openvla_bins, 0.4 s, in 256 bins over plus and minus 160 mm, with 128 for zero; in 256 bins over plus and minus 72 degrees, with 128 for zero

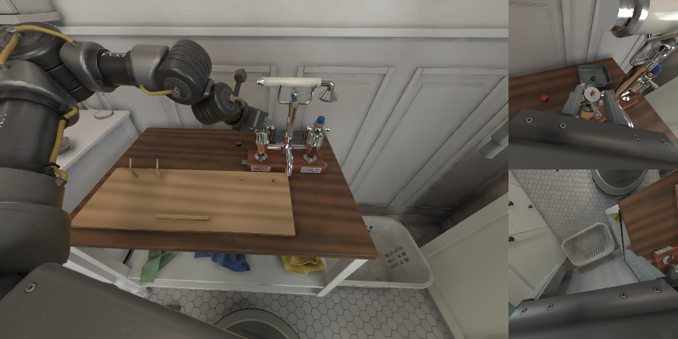R 462 -22 292, 0 71 70, -96 -19 20, 110. L 24 -152 553, 51 -8 86, 80 41 -44, 38. Base. Head 16 44. Camera 459, 0 -72 -70

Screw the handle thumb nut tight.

128 129 128 128 128 128 255 129 127 127 129 110 111 26 128 128 128 128 128
